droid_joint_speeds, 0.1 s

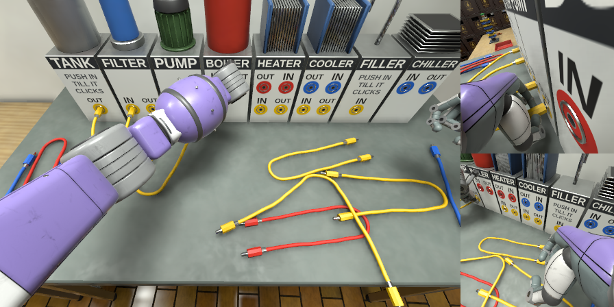R joints 73 90 -53 93 117 -65 -1, 417 -402 193, -26 41 -87, 96 17 -20, 16, tips 17 25 106, 17 69 108, 7 44 74, -10 41 66. L joints 81 1 -61 50 8 -98 133, 644 104 41, 36 -1 -93, -3 -100 0, 1, tips 17 -37 104, 18 -61 108, 6 -45 63, -10 -43 56. Torso joints 470. Base. Head 0 52. Camera 139 1 502, 62 0 -79, 0 -100 0

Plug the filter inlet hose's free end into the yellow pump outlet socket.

[-0.01, 0.03, -0.01, 0.03, 0.02, 0.02, 0.00, 0.83, 0.000, 0.000, 0.000, 0.000, 0.000, 0.000, 0.000, 0.000, 0.000, 0.000, 0.000, 0.000, 0.03, -0.04, 0.01, -0.08, 0.00, 0.03, -0.01, 1.00, 0.000, 0.000, 0.000, 0.000, 0.000, 0.000, 0.000, 0.000, 0.000, 0.000, 0.000, 0.000, 0.000, 0.000, 0.000, 0.00, 0.00, 0.00]
